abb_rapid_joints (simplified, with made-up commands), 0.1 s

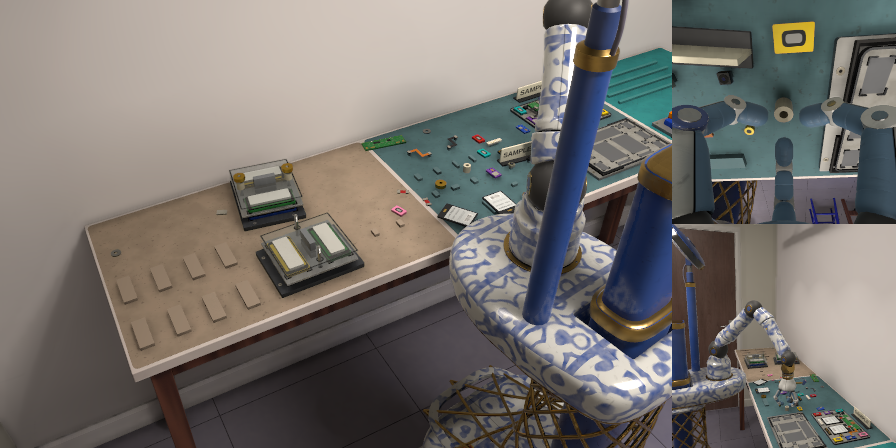R joints 42 37 -16 104 15 41 66, 334 -373 33, 0 0 -100, -66 -75 0, 32, tips 0 -25 133, 20 12 132, -20 12 132. Torso joints 550. Base. Camera -561 919 1046, 64 -42 -64, -57 -82 -4
MoveAbsJ [41.7,37.1,-15.6,104.3,14.7,40.5,65.9], v10, fine, tool0;
g_MoveTo 32.0;
Set_thumb [0.0,-24.5,132.7];
Set_index [20.3,12.3,132.4];
Set_middle [-20.5,12.0,132.3];
Set_torso [550.2];
Set_base [0.0,0.0,0.0];

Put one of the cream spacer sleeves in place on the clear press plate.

MoveAbsJ [42.1,39.0,-15.0,104.7,15.5,38.2,65.3], v150, fine, tool0;
g_MoveTo 32.6;
Set_thumb [0.0,-24.6,132.5];
Set_index [20.4,12.6,132.0];
Set_middle [-20.7,12.0,132.4];
